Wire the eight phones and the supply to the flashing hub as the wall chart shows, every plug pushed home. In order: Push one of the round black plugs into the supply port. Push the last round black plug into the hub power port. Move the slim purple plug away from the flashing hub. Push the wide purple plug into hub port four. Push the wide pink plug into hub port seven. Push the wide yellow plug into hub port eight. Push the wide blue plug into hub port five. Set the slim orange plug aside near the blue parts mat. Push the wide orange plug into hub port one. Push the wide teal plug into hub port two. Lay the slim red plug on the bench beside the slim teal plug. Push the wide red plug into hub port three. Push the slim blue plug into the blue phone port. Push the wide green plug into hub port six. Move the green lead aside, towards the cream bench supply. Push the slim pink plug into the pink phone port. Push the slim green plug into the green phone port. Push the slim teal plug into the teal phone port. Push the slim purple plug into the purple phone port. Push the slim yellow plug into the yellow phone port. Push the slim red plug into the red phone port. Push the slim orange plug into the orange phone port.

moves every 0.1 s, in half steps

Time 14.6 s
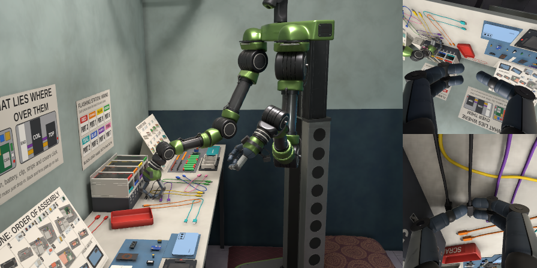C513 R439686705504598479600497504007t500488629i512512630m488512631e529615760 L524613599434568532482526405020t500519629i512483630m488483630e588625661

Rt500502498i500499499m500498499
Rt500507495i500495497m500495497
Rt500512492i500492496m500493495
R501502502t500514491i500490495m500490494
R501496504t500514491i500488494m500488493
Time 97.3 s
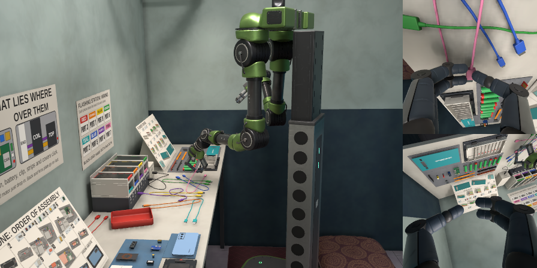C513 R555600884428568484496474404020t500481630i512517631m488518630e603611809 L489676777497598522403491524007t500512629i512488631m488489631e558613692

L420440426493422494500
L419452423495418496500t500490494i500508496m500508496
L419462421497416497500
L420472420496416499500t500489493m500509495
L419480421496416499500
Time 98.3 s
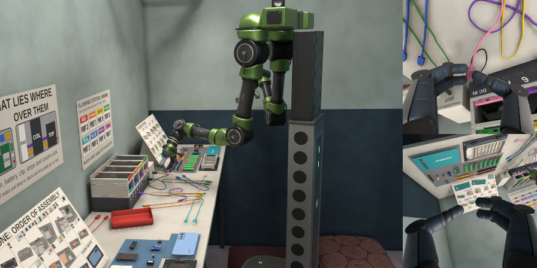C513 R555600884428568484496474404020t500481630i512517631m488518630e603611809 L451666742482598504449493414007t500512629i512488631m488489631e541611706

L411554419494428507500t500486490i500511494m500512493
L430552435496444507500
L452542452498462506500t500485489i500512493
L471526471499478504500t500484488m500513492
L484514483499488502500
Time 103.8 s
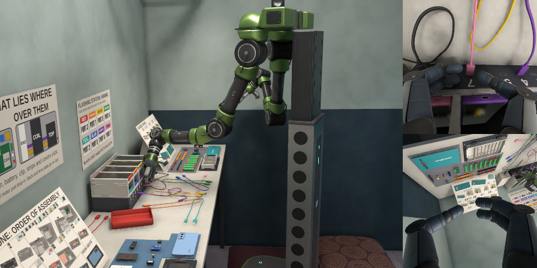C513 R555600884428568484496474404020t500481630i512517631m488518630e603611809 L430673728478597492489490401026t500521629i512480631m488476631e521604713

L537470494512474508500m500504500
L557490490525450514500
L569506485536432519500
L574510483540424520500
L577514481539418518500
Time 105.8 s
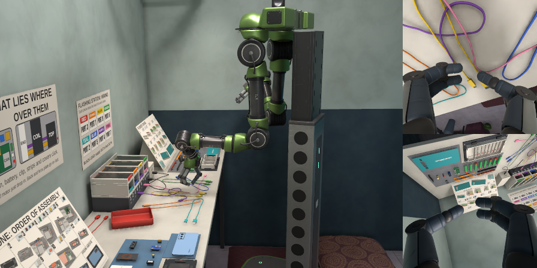C513 R555600884428568484496474404020t500481630i512517631m488518630e603611809 L484674717490599493565512575024t500521630i512480631m488480631e563612694

L546500487516418461500
L545500488516420461500
L536500492512436466500
L526500495509454476500
L516502496505472485500
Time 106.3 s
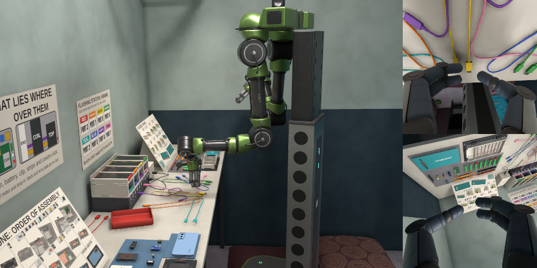C513 R555600884428568484496474404020t500481630i512517631m488518630e603611809 L493674715518598506516491598024t500521630i512480631m488480631e566612696

L509502497503484490500
hold
hold
L502502499
hold
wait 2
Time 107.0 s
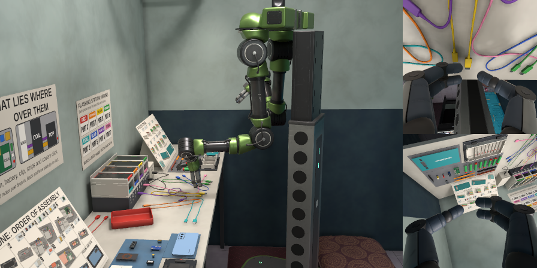C513 R555600884428568484496474404020t500481630i512517631m488518630e603611809 L495674715522597508509490599024t500521630i512480631m488480631e567612696

L510522507t500504500i500496500m500497500
L516540515500502500500t500506500i500494500m500494500
L517552513
L508550507501502502500
L502542501
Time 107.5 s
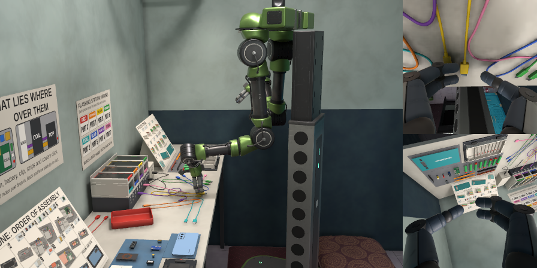C513 R555600884428568484496474404020t500481630i512517631m488518630e603611809 L497682717521597508510490599035t500527630i512474631m488474631e567612695

L501530498
L498518491500500500500
L501510484
L500508479i500497502
L501506477t500499500i500497503m500501500
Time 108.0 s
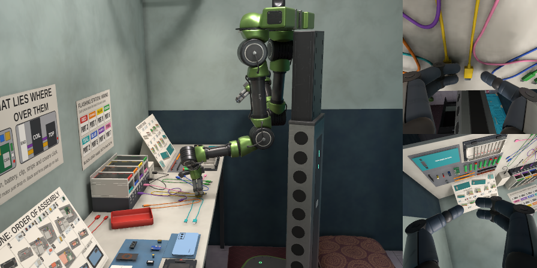C513 R555599884428568484496474404020t500481630i512517631m488518630e603611809 L496684715521597508510490599035t500527630i512477629m488474631e567612696

L501504484t500496498i500501501m500503499
L500500492t500493497i500503500m500505498
L503496503t500488494i500507498m500509496
L503498509t500484491i500511496m500513495
L503504509t500487493i500510496m500511496
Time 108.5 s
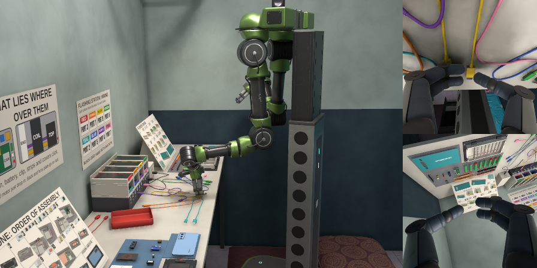C513 R555600884428568484496474404020t500481630i512517631m488518630e603611809 L497684715521597508510490599009t500512622i512486627m488485627e567612696

L501510504t500507505i500496503m500497503
L500512500
L501512498t500511507m500493504
L501510498
Li500495503
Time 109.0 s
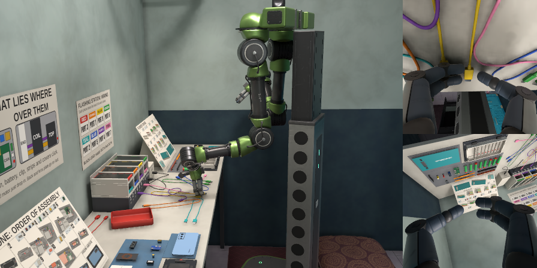C513 R555600884428568484496474404020t500481630i512517631m488518630e603611809 L496685715521597508510490599022t500521629i512483629m488480630e566612696

Li500495503
Li500494503
Li500496502
Li500495502
hold
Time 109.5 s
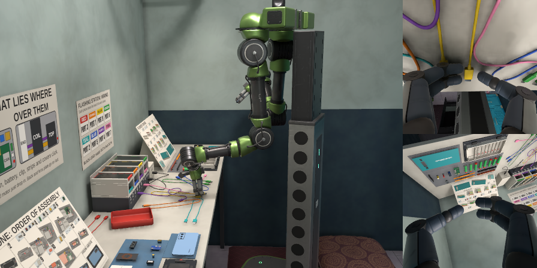C513 R555600884428568484496474404020t500481630i512517631m488518630e603611809 L496685715521598507510490599024t500521629i512481629m488480630e566612696

Li500495503
hold
Li500497502
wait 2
L501510498i500498502
L501508496t500496500i500503501m500504500
Lt500495500i500505500m500505500
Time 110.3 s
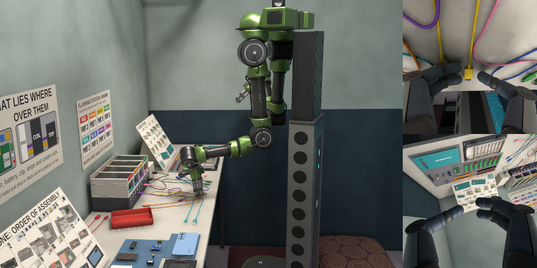C513 R555599884428568484496474404020t500481630i512517631m488518630e603611809 L496684715521597508510490599024t500520629i512479631m488481631e567612696

Li500506499m500505500
Lt500495500i500506499m500505500
L502506501t500495500m500505500
Lt500495500i500504500m500505500
Lt500495500i500505500m500505500
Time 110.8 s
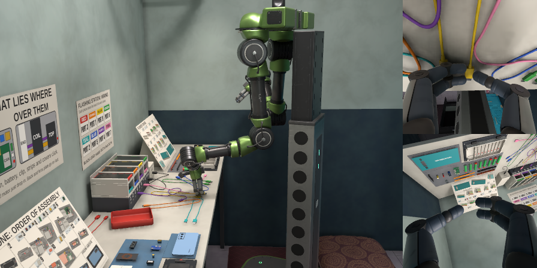C513 R555599884428568484496474404020t500481630i512517631m488518630e603611809 L496684715521597508510490599008t500512629i512486630m488488631e567612696

Lt500495500m500505500
Lt500498500i500502500m500505500
Lt500499499i500499500m500502500
Lt500494496i500504498m500502498
Lt500490493i500507496m500505496
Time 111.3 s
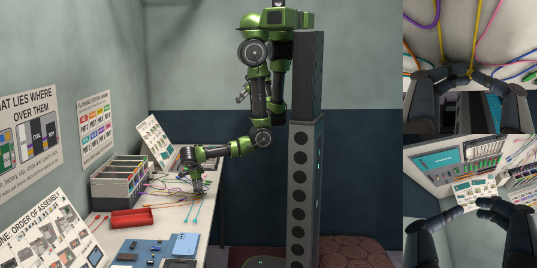C513 R555599884428568484496474404020t500481630i512517631m488518630e603611809 L496684715521597508510490599003t500511630i512487630m488494630e567612696

Lt500487490i500511494m500508494
Lt500487491m500506496
Li500512494
hold
Lt500488492i500514493
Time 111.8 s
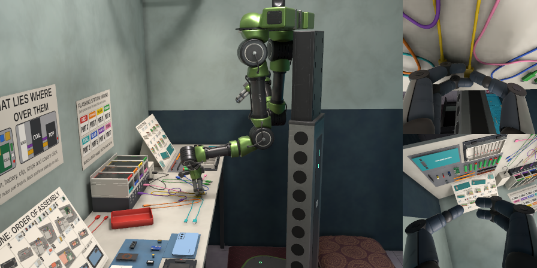C513 R555599884428568484496474404020t500481630i512517631m488518630e603611809 L496684715521597508510490599000t500508628i512485632m488499626e567612696

hold
hold
L507506504t500490494
L511506512i500516491
L513506519
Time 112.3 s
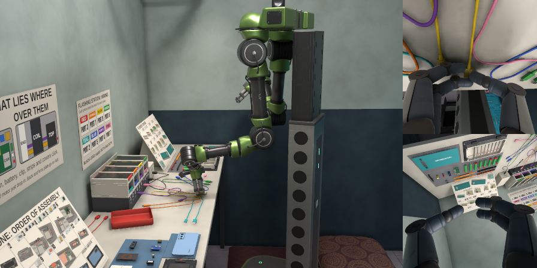C513 R554599884428568484496474404020t500481630i512517631m488518630e603611809 L497684716521597508510490599000t500508628i512485632m488499626e567612696

L513506519t500494497i500514492m500500501
L511504514t500493496
Lt500494497i500511494m500501500
Lt500497498i500504498m500501499
Lt500500499i500499500m500500499
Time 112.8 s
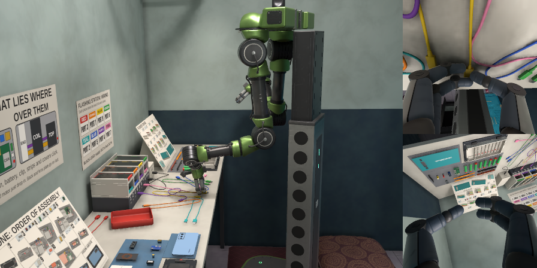C513 R555600884428568484496474404020t500481630i512517631m488518630e603611809 L499685719521597508510490599000t500509629i512485631m488499627e569612695

L502502499t500502499i500497500m500498499
Lt500504500i500496501m500496500
Lt500505500i500495500m500495500
Lt500510501i500493500m500486503
Li500496499m500486503
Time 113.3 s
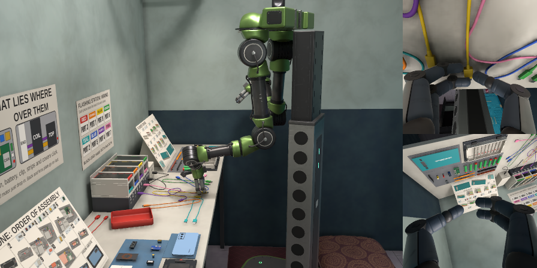C513 R555600884428568484496474404020t500481630i512517631m488518630e603611809 L499685719521597508510490599011t500515629i512480631m488493627e569612695

Li500500499m500488503
Lt500503500
hold
Lm500498501
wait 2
L500506500
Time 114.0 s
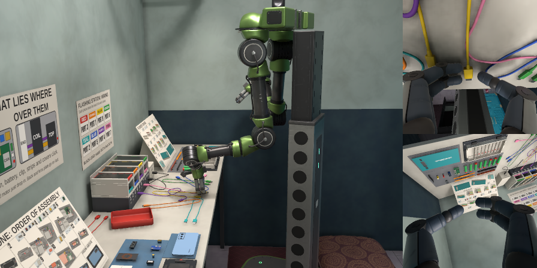C513 R555600884428568484496474404020t500481630i512517631m488518630e603611809 L499685719521597508510490599024t500521629i512480630m488480630e569612695

L498510499
hold
hold
hold
Li500500501
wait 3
L503504497500494500500
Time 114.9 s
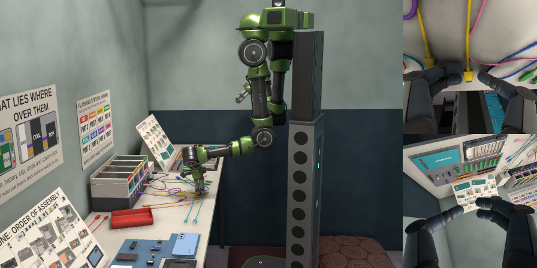C513 R555600884428568484496474404020t500481630i512517631m488518630e603611809 L499685719521597508510490599024t500521629i512480630m488480630e568612695

L503502497500488500500t500496500i500503501m500504500
L503502497t500495500i500504501m500505500
L503502497502494501500t500495500i500504500m500505500
Lt500495500i500505500m500505500
Lt500495500i500505500m500505500
